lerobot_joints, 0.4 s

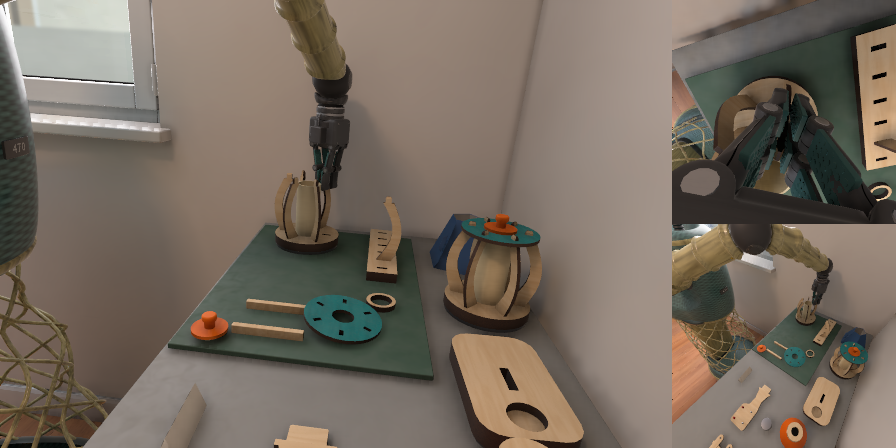R joints 118 -8 56 80 -51 -62 24, 706 283 153, 0 0 -100, 72 -69 0, 5. Torso joints 601. Camera 624 -708 389, 11 94 -32, 99 -9 7
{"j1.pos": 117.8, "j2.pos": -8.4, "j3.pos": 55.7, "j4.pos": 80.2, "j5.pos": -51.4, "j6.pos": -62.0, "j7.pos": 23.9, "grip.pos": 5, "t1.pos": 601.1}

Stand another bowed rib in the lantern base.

{"j1.pos": 117.7, "j2.pos": -8.5, "j3.pos": 55.7, "j4.pos": 80.2, "j5.pos": -51.7, "j6.pos": -62.1, "j7.pos": 24.0, "grip.pos": 19, "t1.pos": 601.1}
